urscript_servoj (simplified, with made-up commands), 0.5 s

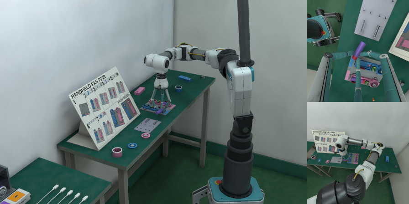R joints 80 60 -71 119 -95 98 -80, 436 -209 47, 0 0 -100, 74 -68 0, 15, tips 0 -19 199, 10 7 198, -9 7 198. Torso joints 244. Base. Camera 551 1823 1097, -3 -90 -44, -100 3 0
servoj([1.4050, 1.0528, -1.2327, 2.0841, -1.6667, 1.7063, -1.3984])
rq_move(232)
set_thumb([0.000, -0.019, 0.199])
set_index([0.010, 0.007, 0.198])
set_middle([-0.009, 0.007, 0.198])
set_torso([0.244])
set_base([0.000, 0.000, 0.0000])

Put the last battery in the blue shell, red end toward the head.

servoj([1.3845, 1.0687, -1.1909, 2.0659, -1.6665, 1.7301, -0.6072])
rq_move(255)
set_thumb([0.000, -0.006, 0.196])
set_index([0.008, -0.002, 0.196])
set_middle([-0.008, -0.002, 0.196])
